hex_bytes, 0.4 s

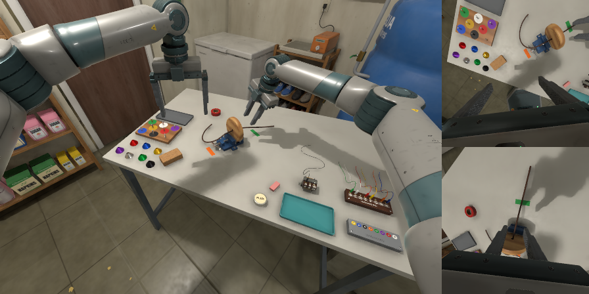R 132 479 700, -24 95 20, 47 30 -83, 45. L -121 336 529, 0 100 0, 99 0 12, 128. Camera 608, 0 69 73, 100 0 0

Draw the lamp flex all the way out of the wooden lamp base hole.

7F980EAA07FE7B4817A67805802803800800801000
